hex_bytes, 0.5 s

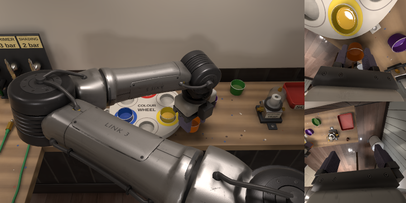R 495 327 545, 0 100 0, 100 0 4, 94. L 98 591 458, 0 100 0, 80 0 59, 41. Base. Camera 637, -1 75 66, 100 1 0

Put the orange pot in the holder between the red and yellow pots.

800800800800800800000C4F8476B481A810A86921800800800
